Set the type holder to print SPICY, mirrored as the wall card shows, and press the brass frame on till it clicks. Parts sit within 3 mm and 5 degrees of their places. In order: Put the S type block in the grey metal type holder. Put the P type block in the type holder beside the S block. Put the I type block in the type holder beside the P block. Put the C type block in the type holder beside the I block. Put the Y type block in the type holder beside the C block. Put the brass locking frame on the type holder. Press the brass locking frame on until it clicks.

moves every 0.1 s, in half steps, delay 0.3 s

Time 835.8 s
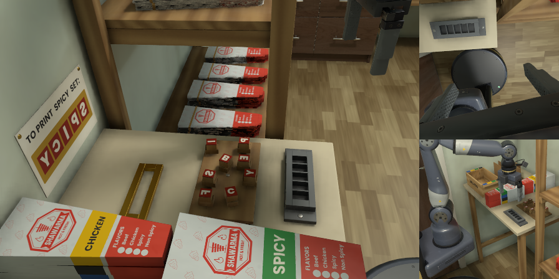C540 R557575383500600500494500600110e623492337

hold
B502500506
B508501521
B515502538
B520503549
B521503553
B518503546
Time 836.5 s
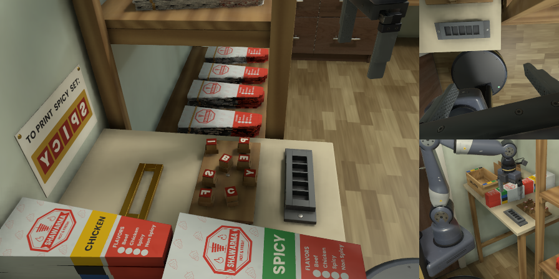C540 R553575379499600500490500599110e622492336

B512502531
hold
hold
R502498502500502500497 B500500500
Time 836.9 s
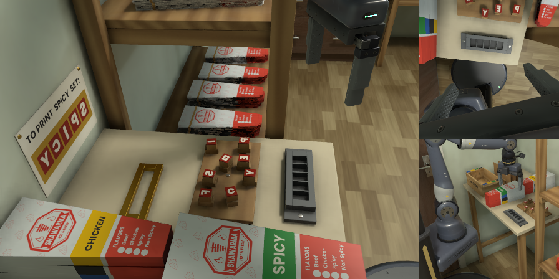C540 R539575363500600500475500597110e614492331

R496500500500508500500
R486502500500516500489
R476506501498530500500
R466510502498546500485
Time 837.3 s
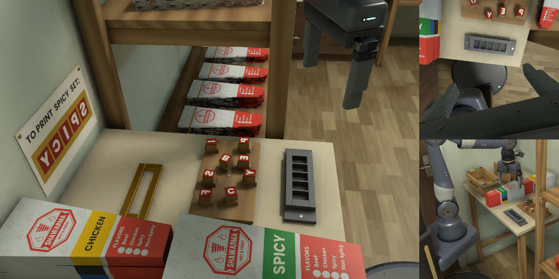C540 R538575361500600500476500597107e612492330

R458516503500558500500
R450524504502568500482
R450530504500568500500
R450534504500570500481
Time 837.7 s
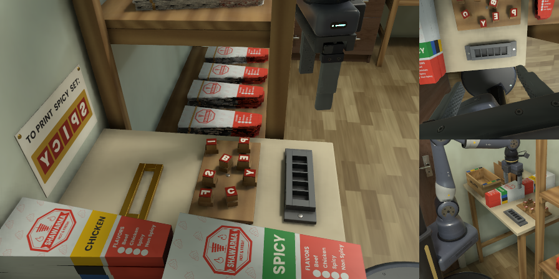C540 R532576362500600499503501600084e608492332

R450538504500570502500
R450542502500568502481
R450544504500570500500
R450548504500570500486
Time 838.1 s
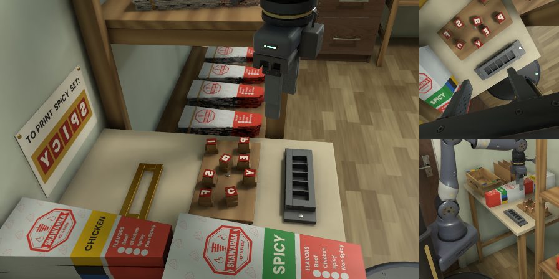C540 R520583362500600500553500585056e596495335

R450552504500568502500
R450556504502570502500
R450558504500570500500
R452558501500568500500
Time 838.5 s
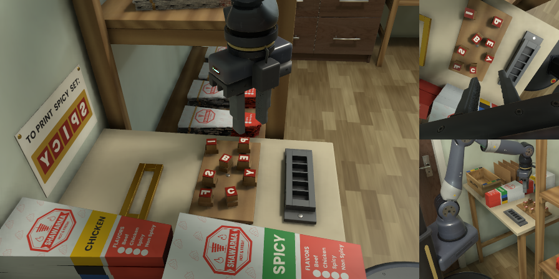C540 R509594363500600500589500546033e583499339

R456556503500562502500
R464550502500552502500
R476534501500538500500
R484520500500524500500
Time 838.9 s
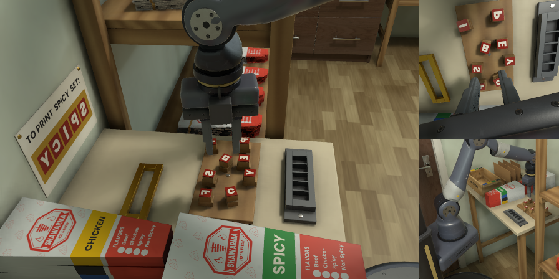C540 R498607364500600500600500495033e570506342

R494508501
R500502500500502502500
hold
hold
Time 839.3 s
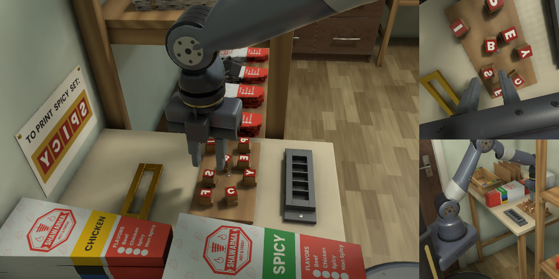C540 R493614364500600500596500470033e562512343

hold
hold
R502496500
hold
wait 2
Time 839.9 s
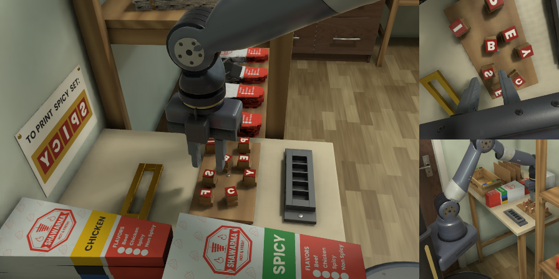C540 R493614364500600500596500470033e562512343

R502514502
R500530502
R500536502
R502530500
R502518500
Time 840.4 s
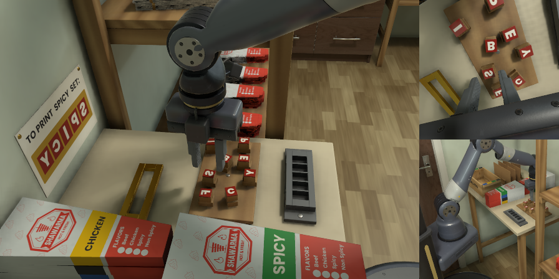C540 R493614364500600500596500470033e562512343

hold
hold
R502498500500500500481
hold
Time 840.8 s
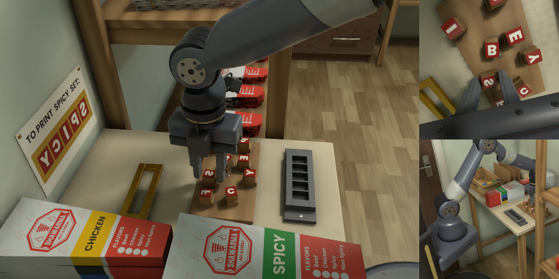C540 R493622364500600500596500470033e559514344

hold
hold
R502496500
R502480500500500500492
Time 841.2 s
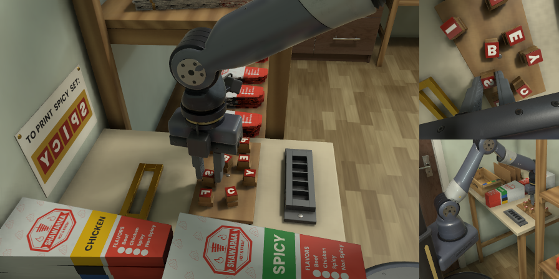C540 R493622364500600500596500470024e559514344

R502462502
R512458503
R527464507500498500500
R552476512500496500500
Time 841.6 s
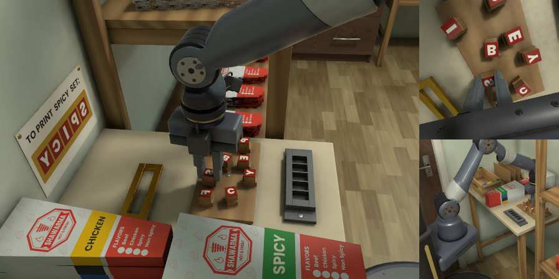C540 R493620364500600500596500470019e560514344

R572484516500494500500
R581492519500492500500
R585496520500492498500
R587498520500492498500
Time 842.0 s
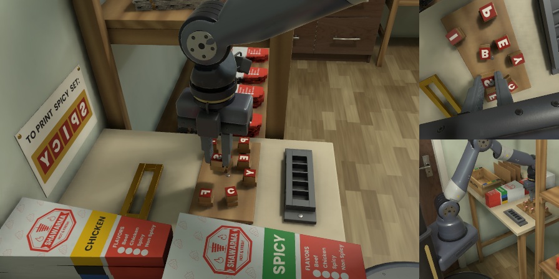C540 R499613366500600500596500472020e567508344

R587500520500492500500
R583500519500492500500
R576500517502494498500
R558508514502496498500
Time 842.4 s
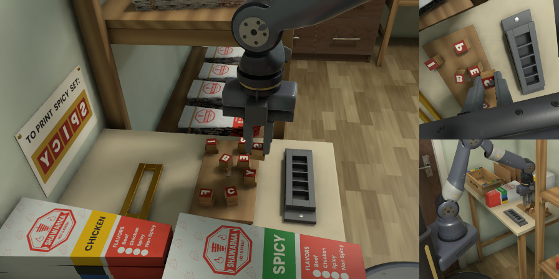C540 R517612370500600500598500478019e579502344

R533518506500496500500
R516522502
R504520502
R500514500
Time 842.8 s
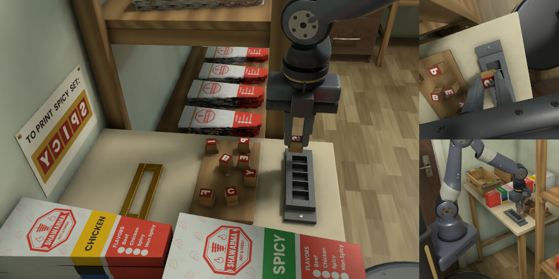C540 R532612374500600500598500482019e588498343

hold
hold
hold
R502502500
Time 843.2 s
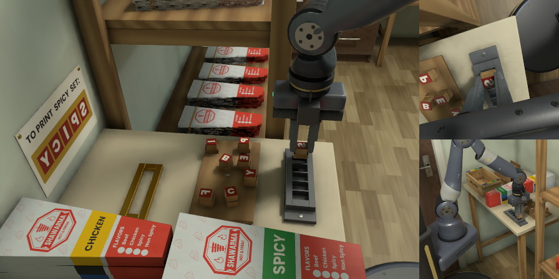C540 R535617374500600500599500483019e587499344

R502506500
R500510500
R500510500
R500510500
R500510500
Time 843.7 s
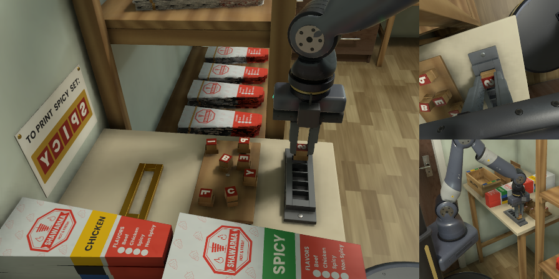C540 R535618374500600500599500483019e587499345

R500514500
R502512500
R502508500
hold
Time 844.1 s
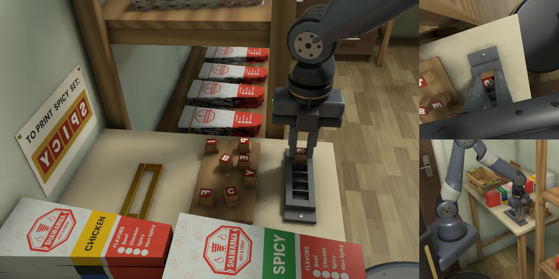C540 R535620374500600500599500483019e585499346

hold
R500500500500500500510
hold
hold
hold
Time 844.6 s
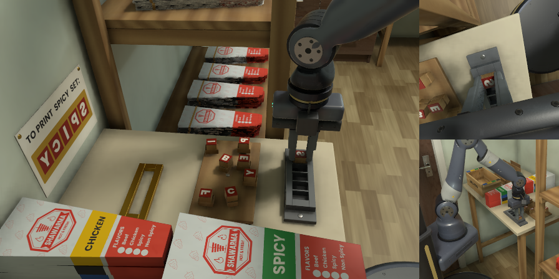C540 R535622374500600500599500483019e584500346

R502498500
R502486500
R498474502500500500503
R487468506
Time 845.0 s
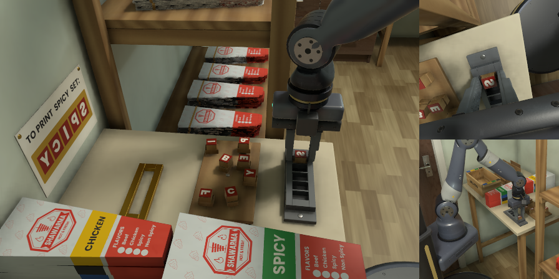C540 R535622374500600500599500483029e584500346

R473468513
R448476524
R425484535
R416492538
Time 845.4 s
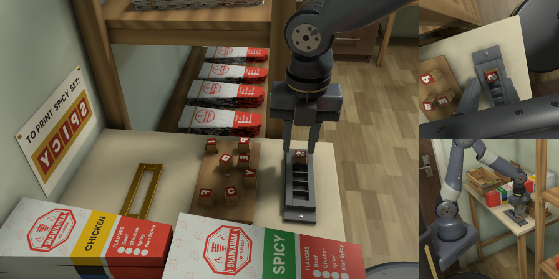C540 R533616375500600500599500483032e586499345

R418498538
R441508527
R464514518
R485508508
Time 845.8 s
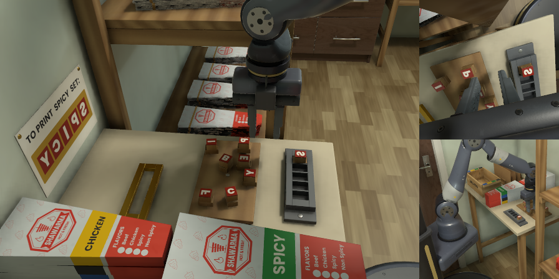C540 R517613382500600500599500483032e578503349

hold
hold
R502500500
R502500500500502500500
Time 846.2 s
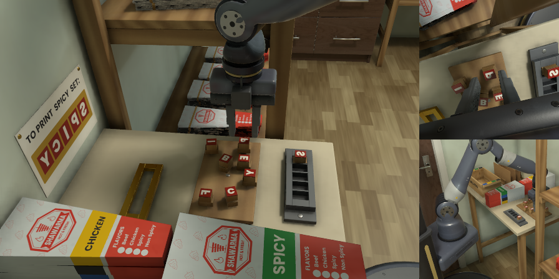C540 R510615386500600500599500483032e570508352

hold
R500504500
R502514500500498500500
R502524500
R502530500
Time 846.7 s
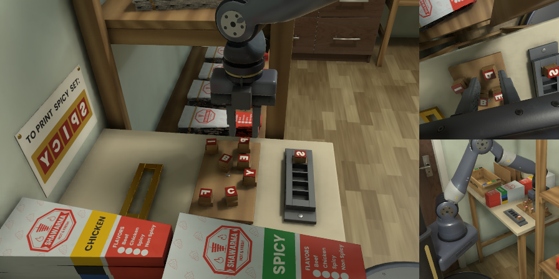C540 R510615386500600500598500483032e571508352

R502526500
hold
hold
R502498500500500500481
